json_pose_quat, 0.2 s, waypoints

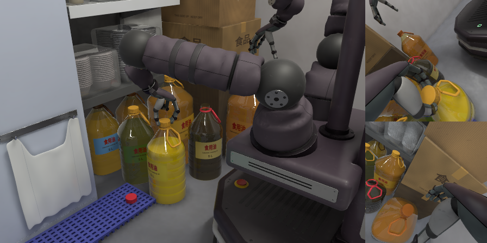R 450 -470 559, 0 0 -100, 99 -17 0, 114, tips 15 -24 137, 21 109 141, 4 109 141, -13 110 136, -28 111 118. L 609 12 360, 4 1 -100, 30 95 2, 41, tips 15 -10 140, 24 -64 140, 6 -66 141, -9 -36 58, -23 -36 52. Camera -244 869 912, 60 -68 -42, -75 -66 -2
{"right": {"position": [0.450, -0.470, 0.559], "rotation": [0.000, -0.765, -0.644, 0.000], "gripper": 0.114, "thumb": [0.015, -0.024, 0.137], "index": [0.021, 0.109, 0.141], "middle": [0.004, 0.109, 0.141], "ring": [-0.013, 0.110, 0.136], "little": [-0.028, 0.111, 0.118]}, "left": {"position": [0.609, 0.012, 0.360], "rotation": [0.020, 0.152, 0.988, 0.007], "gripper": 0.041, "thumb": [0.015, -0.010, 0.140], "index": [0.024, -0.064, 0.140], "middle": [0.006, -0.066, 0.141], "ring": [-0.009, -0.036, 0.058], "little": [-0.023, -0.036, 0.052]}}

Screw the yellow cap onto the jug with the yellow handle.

{"left": {"position": [0.608, 0.016, 0.359], "rotation": [0.011, 0.220, 0.975, 0.008], "gripper": 0.026, "thumb": [0.017, -0.019, 0.139], "index": [0.023, -0.060, 0.139], "middle": [0.006, -0.060, 0.139], "ring": [-0.009, -0.037, 0.058]}}
